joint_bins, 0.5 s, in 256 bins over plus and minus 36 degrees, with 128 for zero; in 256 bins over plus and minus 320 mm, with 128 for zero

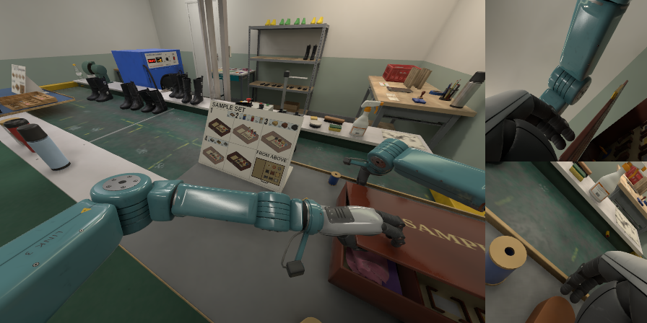R joints 84 55 -84 76 52 -70 64, 603 -452 34, -10 -2 -100, 80 -59 -7, 63, tips 15 7 124, 22 86 125, 4 86 125. L joints 83 2 -94 98 43 -4 32, 320 -268 166, -6 -73 -68, 6 68 -73, 36, tips 15 -21 124, 21 -73 125, 4 -73 125. Torso joints 291. Base. Head 0 37. Camera 161 0 489, 80 0 -60, 0 -100 0

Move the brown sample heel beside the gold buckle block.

124 127 128 127 126 132 131 169 128 128 128 128 128 128 128 128 128 128 128 128 128 128 128 128 94 128 128 128 128 128 128 128 128 128 128 128 128 128 128 128
